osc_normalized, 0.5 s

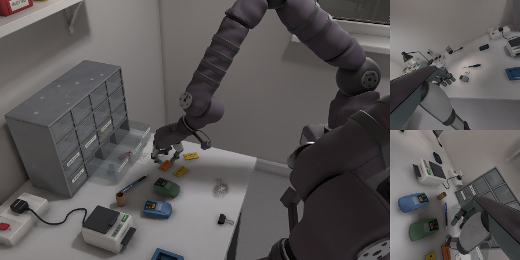R 617 -263 863, 9 -25 -97, 100 6 8, 11, tips 15 22 139, 15 61 140, 7 35 79, -9 32 70, -22 31 62. L 581 356 1092, 0 0 -100, -100 0 0, 114, tips 15 24 137, 21 -109 141, 4 -109 141, -13 -110 136, -28 -111 118. Camera 682 563 1605, -15 -79 -60, -98 19 0

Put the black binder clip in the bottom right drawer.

[-0.302, 0.388, -0.036, -0.071, 0.012, 0.538, 0.81, 0.000, 0.000, 0.000, 0.000, 0.000, 0.000, 0.000, 0.000, 0.000, 0.000, 0.000, 0.000, 0.000, 0.000, 0.000, 0.000, 0.000, 0.000, 0.000, 0.000, 0.000, -1.00, 0.000, 0.000, 0.000, 0.000, 0.000, 0.000, 0.000, 0.000, 0.000, 0.000, 0.000, 0.000, 0.000, 0.000, 0.000]
